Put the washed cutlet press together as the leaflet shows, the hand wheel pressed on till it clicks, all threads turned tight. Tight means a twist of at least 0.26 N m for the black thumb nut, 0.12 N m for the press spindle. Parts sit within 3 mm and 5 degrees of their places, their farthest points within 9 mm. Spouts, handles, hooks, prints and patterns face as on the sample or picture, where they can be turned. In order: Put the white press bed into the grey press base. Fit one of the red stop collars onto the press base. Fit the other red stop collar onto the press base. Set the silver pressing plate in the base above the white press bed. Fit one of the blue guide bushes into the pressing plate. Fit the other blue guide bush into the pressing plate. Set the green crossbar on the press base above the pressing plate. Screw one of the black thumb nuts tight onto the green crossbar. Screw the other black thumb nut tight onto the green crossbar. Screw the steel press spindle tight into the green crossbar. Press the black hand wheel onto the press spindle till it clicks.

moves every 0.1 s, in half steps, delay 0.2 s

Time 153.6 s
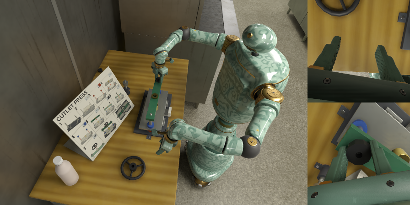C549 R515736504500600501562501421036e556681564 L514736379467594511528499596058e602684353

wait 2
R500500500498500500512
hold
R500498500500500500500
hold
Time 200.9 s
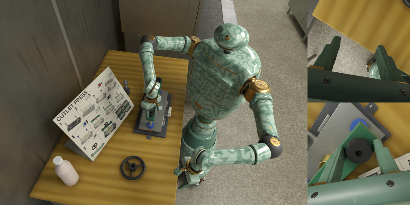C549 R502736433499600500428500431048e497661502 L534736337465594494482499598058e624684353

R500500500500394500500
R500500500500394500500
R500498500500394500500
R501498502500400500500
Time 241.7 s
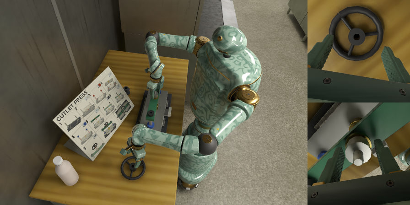C549 R509733468500600501563500578050e504678540 L479751369479597489451499587080e561690359

R500500500500394500500
R500498500500392500500
R500498500500390500500
R502498500498392500500
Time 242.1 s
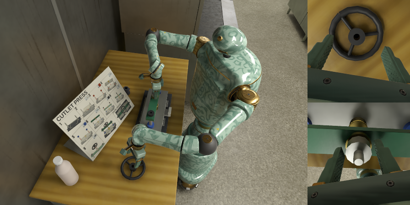C549 R509733468500600501489499599050e504673540 L479751369479597489451499587080e561690359

R502498500498394500500
R500500502500392500500
R500500500500392500500
R500498500500392500500
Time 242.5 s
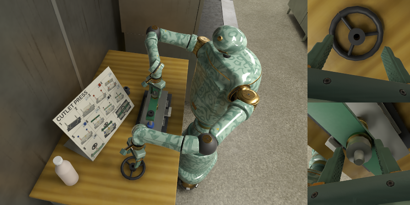C549 R509733468500600501421499561050e505669540 L479751369479597489451499587080e561690359

R502498500500392500500
R502498500500396500500
R502500500500404500500
R500500500500418500500
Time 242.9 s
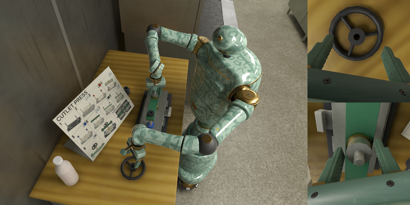C549 R508733469500600502403500477050e505665539 L479751369479597489451499587080e561690359

R500500500500452500500
R500498500500482500500
R502498500
R502498500500500500460
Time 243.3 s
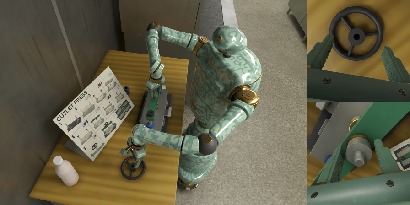C549 R508733468499600502425501434050e506663538 L479751369479597489451499587080e561690359

R502500500500500500460
R502500500500502500460
hold
R500498500
R500498500500500500460
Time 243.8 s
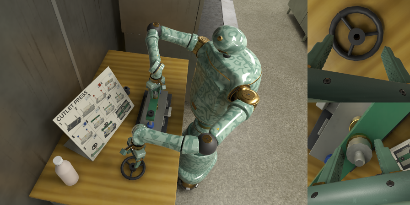C549 R508733469499600502425501434050e506663538 L479751369479597489451499587080e561690359

R502498500500500500490
R502498500500500500490
R502498500500504500490
R501498502500530500500
R501498502500560500500
R501500502500584500500
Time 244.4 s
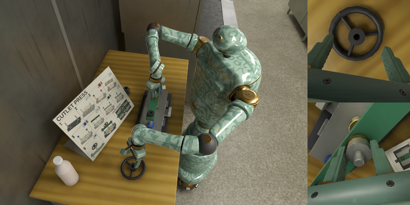C549 R508733468499600502424500435037e506663538 L479751369479597489451499587080e561690359

R501500502500596500500
R501500502500600500500
R501500502500602500500
R503500503500602500500
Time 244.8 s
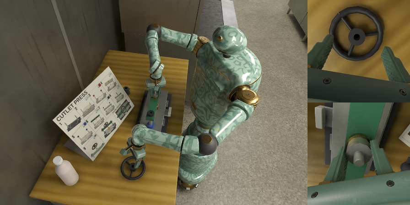C549 R508733468499600502401500485037e505665539 L479751369479597489451499587080e561690359

R503500503500602500500
R503500503500600500500
R503500503500600500500
R504500501500602500500
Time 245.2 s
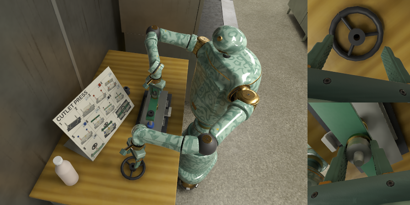C549 R508734468500600502413499548037e505669540 L479751369479597489451499587080e561690359

R504500501500600500500
R504500501500600500500
R504500501500598500500
R504500501500592500500
